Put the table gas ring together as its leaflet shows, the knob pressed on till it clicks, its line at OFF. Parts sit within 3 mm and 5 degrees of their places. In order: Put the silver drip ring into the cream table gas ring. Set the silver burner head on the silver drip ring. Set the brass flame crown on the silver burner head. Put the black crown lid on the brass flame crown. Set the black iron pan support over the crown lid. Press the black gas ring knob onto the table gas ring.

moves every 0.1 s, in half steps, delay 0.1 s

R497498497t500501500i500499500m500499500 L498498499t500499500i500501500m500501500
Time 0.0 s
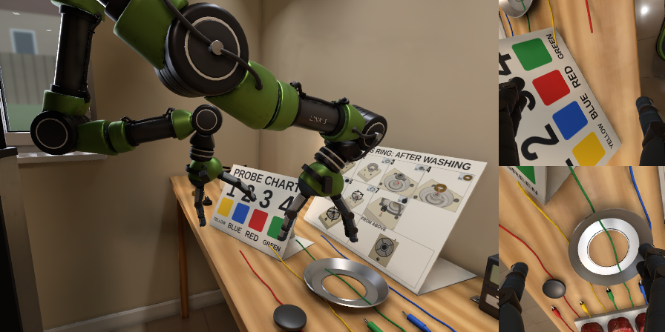C511 R536560384500600500600500506126t500425646i512574647m488574647e482479342 L486559420548588503412548495126t500575645i512426647m488426647e388510414

R497500497t500509500i500491500m500491500 L494484495499500494500t500491500i500509500m500509500
R497502497500502497500t500512500i500488500m500488500 L488462490499500489500t500488500i500512500m500512500
R497504497499504494500t500511500i500489500m500489500 L469446472494502482500t500489500i500511500m500511500
R494508498499506492500t500510499i500490499m500490499 L445440447488506483500t500489500i500511500m500511500
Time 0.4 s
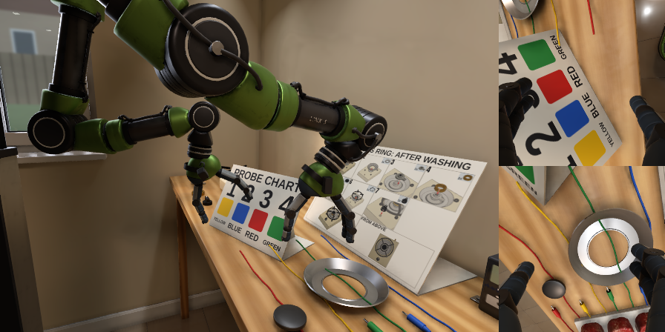C511 R537560384500600500600500505112t500435646i512564647m488564647e482479342 L485556419551586502414551495112t500565646i512436647m488436647e387510414

R494510498500506487500t500511500i500489500m500489500 L424454429482506487500t500489500i500511500m500511500
R490514497499508486500t500511500i500489500m500489500 L415474421480506493500t500489500i500511500m500511500
R488516495498508483500t500512500i500488500m500488500 L426500433481506497500t500497500i500499500m500499500
R487518494500508482500t500511500i500489500m500489500 L446520452486504498500t500488500i500509500m500509500
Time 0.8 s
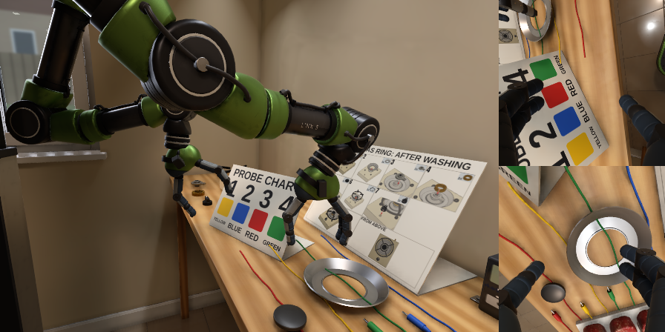C511 R536562383507600499600493502087t500447646i512551647m488551647e479484341 L474550409556582493417556492087t500553646i512448647m488448647e373505417

R486518491500508482500t500511500i500489500m500489500 L469524474t500497500i500504500m500504500
R485516490501508480500t500511500i500488500m500488500 Lt500497500i500504500m500504500
R482516490501508480500t500512500i500488500m500488500 Lt500493499i500505500m500505500
R479518488499506479500t500512500i500488500m500488500 Lt500478497i500515499m500515499
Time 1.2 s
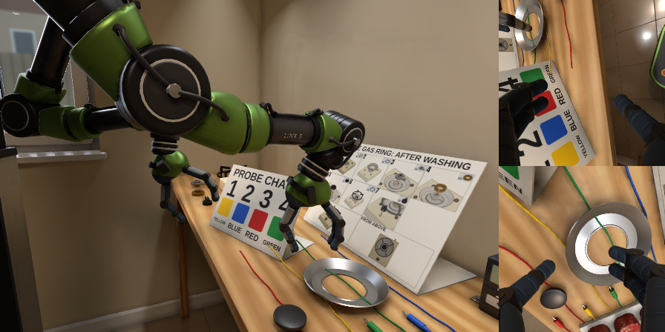C511 R534565382517599498599483497060t500461646i512538647m488538647e471492338 L469553405556582489417556491079t500548646i512452647m488452647e366501420

R479518488498506480500t500512500i500488500m500488500 Lt500494500i500505500m500505500
R477520486500506482500t500513500i500487500m500487500 Lt500508501i500496500m500496500
R481520489501504483500t500513500i500487500m500487500 Lt500514501i500492500m500492500
R482522487502502486500t500506498i500495499m500495499
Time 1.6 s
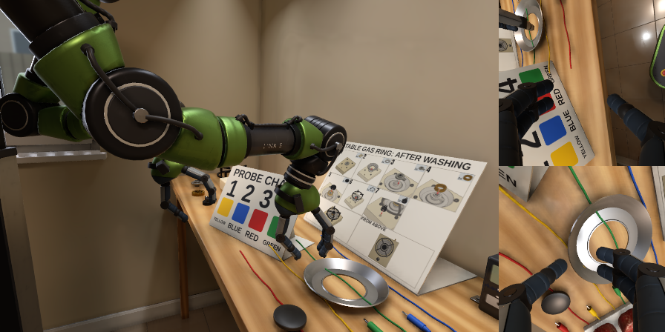C511 R531568381527596497596473494030t500476646i512523647m488523647e463498334 L469553404556582489417556491069t500542646i512457647m488457647e366501420

R485522490500502487500t500519492i500485495m500485495
R488522490t500506498i500495498m500495498
R492520494501500493500t500516494i500487496m500487496
R494516495t500492504i500504502m500504502
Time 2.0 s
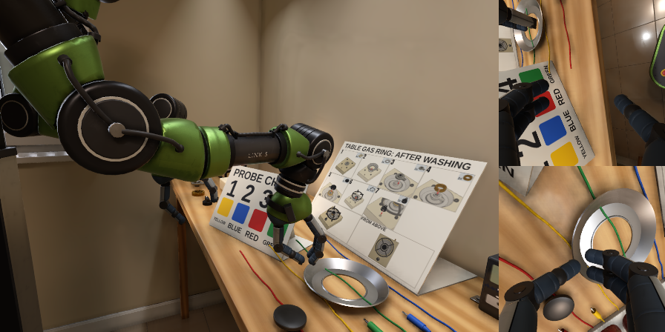C511 R529572379533594497594467493006t500490642i512512644m488512644e457502331 L469553404556582489417556491077t500548646i512453647m488453647e366501420

R495510496t500503500i500496500m500496500
Rt500490505i500507503m500507503
R497502497
hold
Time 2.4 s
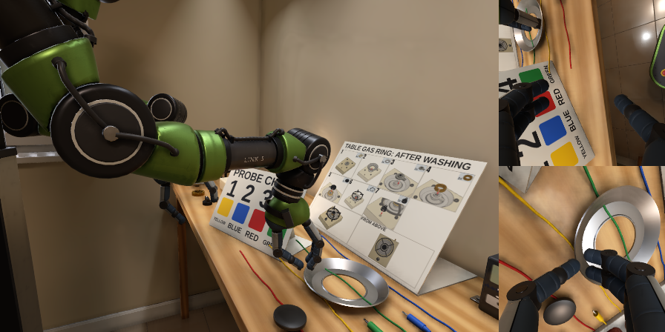C511 R529573379534594497594465493008t500487644i512512645m488512645e456503330 L469553404556582489417556491077t500548646i512453647m488453647e366501420

hold
Rt500499500
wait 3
R497498497 L495498496
hold
hold
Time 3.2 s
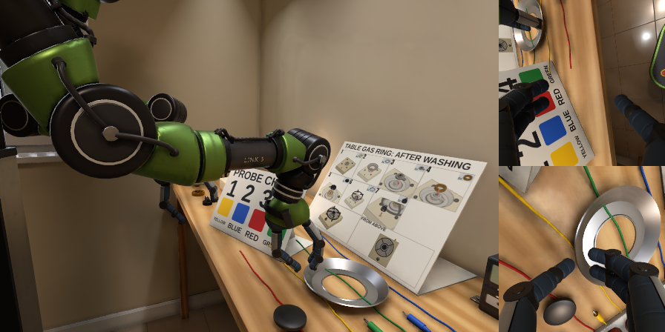C511 R529574379534594497594466493016t500483646i512516646m488516646e456503330 L469553404556582489417556491077t500548646i512453647m488453647e366501420

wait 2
R498500499
R497504500
R497508500
R497512500
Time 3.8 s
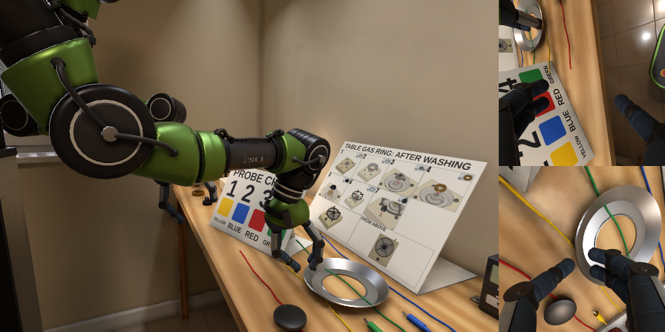C511 R529574379534594497594466493016t500483646i512516646m488516646e456503330 L469553404556582489417556491077t500548646i512453647m488453647e366500420

R498512499
R498512499
R498512499
R498514499
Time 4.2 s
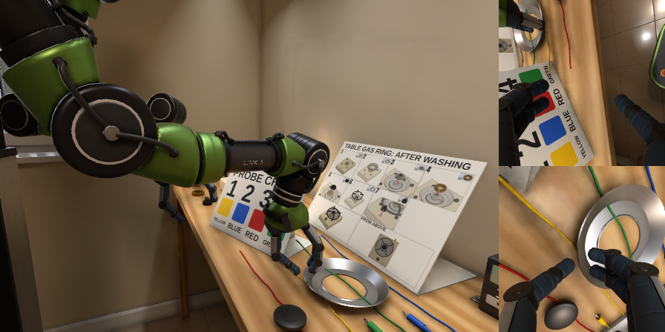C511 R529576379534594497594466493016t500483646i512516646m488516646e456503331 L469553404556582489417556491077t500548646i512453647m488453647e366500420

R500514500
R500512500
R503510500
R504510498
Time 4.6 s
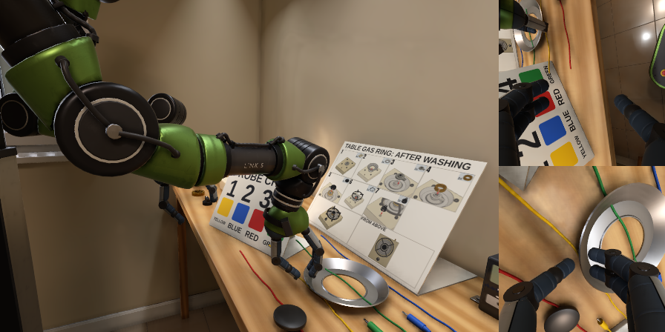C511 R529578379534594497594466493016t500483646i512516646m488516646e457502331 L469553404556582489417556491077t500548646i512453647m488453647e366500420

R507510498
R504512498
R503512497
R501512498
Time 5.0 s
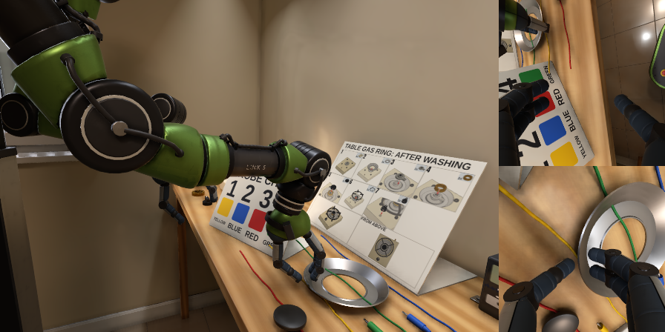C511 R530580379534594497594466493016t500483646i512516646m488516646e458501332 L469553404556582489417556491077t500548646i512453647m488453647e366500420

R500510497
hold
R498498499
hold
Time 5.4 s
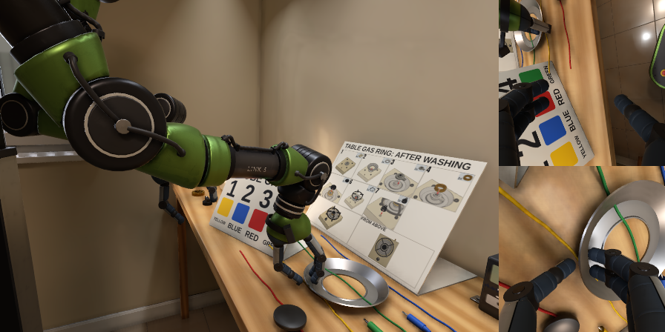C511 R530581379534594497594466493015t500484645i512516646m488516646e459501332 L468553404556582489417556491077t500548646i512453647m488453647e366500420

hold
Rt500498500
hold
hold
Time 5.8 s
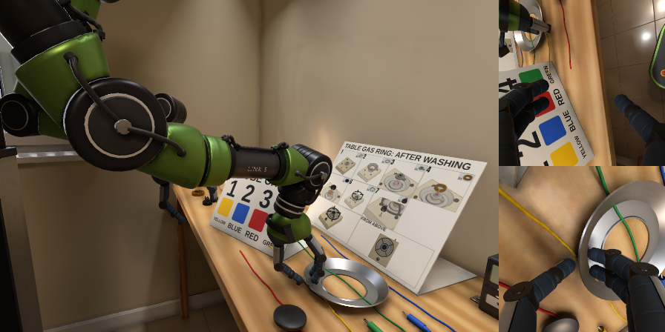C511 R530581379534594497594466493016t500483645i512516646m488516646e459501332 L469553404556582489417556491077t500548646i512453647m488453647e366501420

R498500499t500504500i500495500m500495500
hold
R501502498502500501500i500495500m500495500
R501502498t500504500i500495500m500495500
R500502497t500504500i500495500m500495500
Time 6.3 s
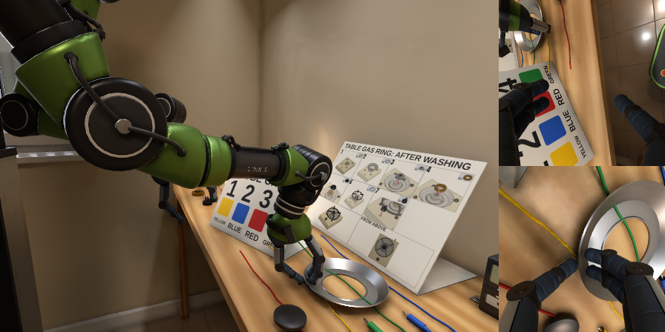C511 R530582379534594498594466493008t500487645i512511647m488511647e459501332 L469553404556582489417556491077t500548646i512453647m488453647e366500420

R498504499t500504500i500499500m500499500
Ri500501500m500501500
Rt500513494i500488495m500488495
R497502497t500525484i500477488m500477488
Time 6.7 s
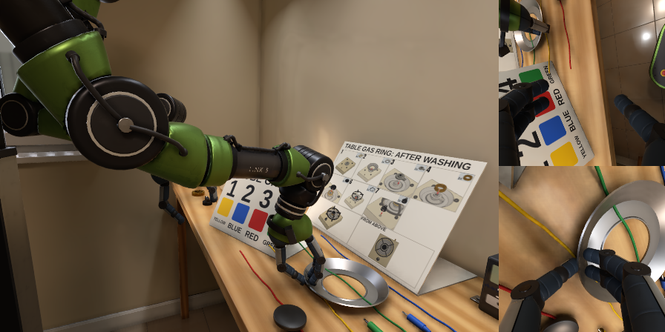C511 R531582379534594498594466493002t500491645i512510647m488510647e459501332 L469553404556582489417556491077t500548646i512453647m488453647e366500420

Rt500533475i500468481m500468481
Rm500470482
R497500497499500502500i500470482
hold
hold
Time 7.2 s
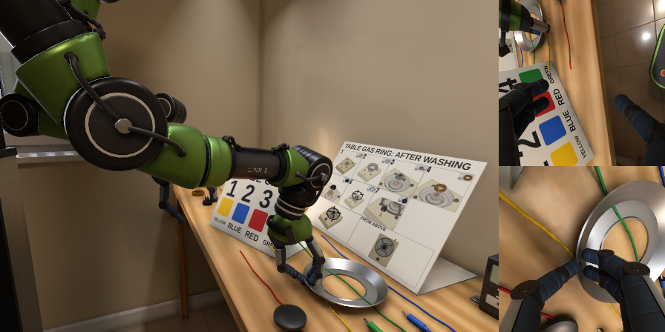C511 R531582379535594498593465493000t500491644i512508646m488508646e459501332 L469553404556582489417556491077t500548646i512453647m488453647e366501420

R496498499498500496500
R494490498499500489500
R494480498498500475500
R494468498498500465500
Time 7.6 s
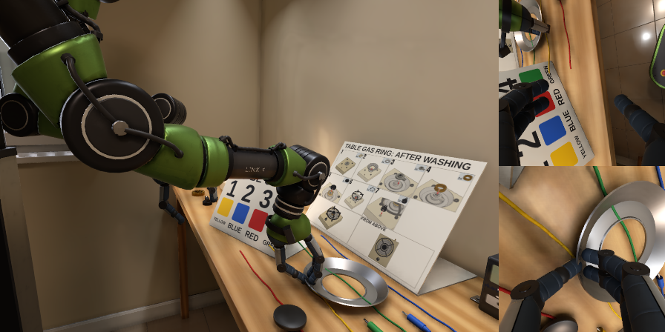C511 R531581379538593497592462493000t500492644i512508646m488508646e457502332 L469553404556582489417556491077t500548646i512453647m488453647e366501420

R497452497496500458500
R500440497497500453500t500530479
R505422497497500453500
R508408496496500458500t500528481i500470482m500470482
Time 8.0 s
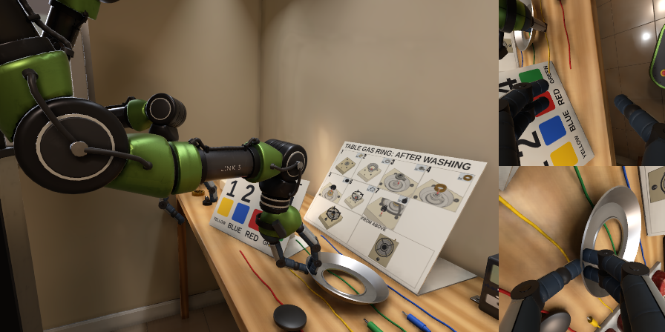C511 R531575379557582496582443494000t500494642i512508646m488508646e447507327 L469553404556582488417556491077t500548646i512453647m488453647e366500420

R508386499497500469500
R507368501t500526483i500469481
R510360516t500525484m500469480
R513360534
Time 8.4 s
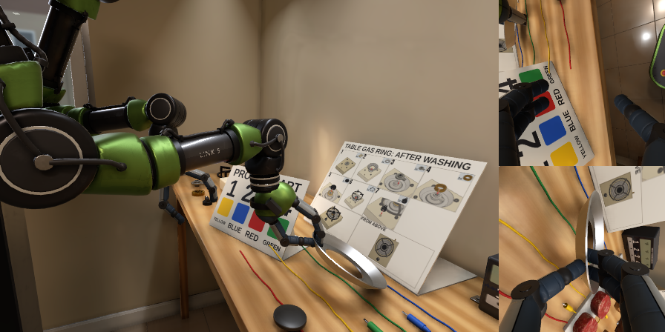C511 R533559379571570495570429495000t500496640i512508646m488508646e441509324 L469553404556582489417556491077t500548646i512453647m488453647e366501420

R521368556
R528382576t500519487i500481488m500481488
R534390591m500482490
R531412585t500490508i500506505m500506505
